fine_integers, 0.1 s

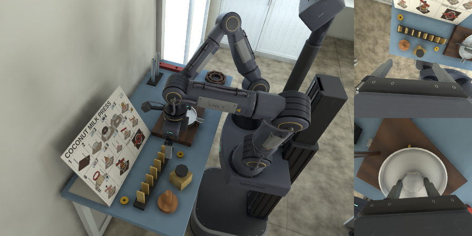R 405 -79 61, 0 0 -100, 60 -80 0, 58. L 379 321 330, 0 0 -100, 0 -100 0, 110. Base. Camera 303 865 1005, 9 -69 -72, -98 -19 7
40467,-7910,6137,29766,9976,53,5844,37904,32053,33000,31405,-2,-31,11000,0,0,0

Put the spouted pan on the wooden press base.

40456,-7919,5697,29758,9978,52,4845,37908,32058,32994,31409,-6,-9,11000,1,-21,5
